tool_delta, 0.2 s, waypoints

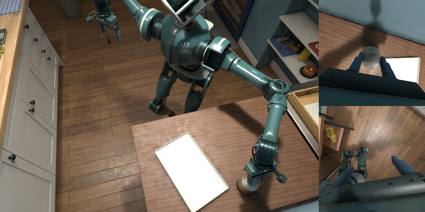R -286 732 917, 0 100 0, -80 0 60, 110. L 385 914 189, 9 95 -30, -95 0 -30, 48. Base. Camera 1918, -2 85 53, 100 3 0

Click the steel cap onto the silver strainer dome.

R501499500500500500500 L496500513500498500490 B500500500
